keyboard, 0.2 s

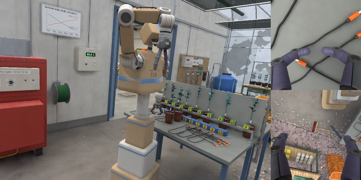R 142 43 956, 0 100 0, 52 0 86, 126, tips 0 -74 146, 0 74 147. L 280 590 1820, 3 94 33, 99 2 -15, 23, tips 0 20 130, 0 -20 130. Base. Camera 625, 2 18 98, 100 -9 0

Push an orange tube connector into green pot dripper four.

R> a1 L> a23 r5 s20 i11 q9 l1
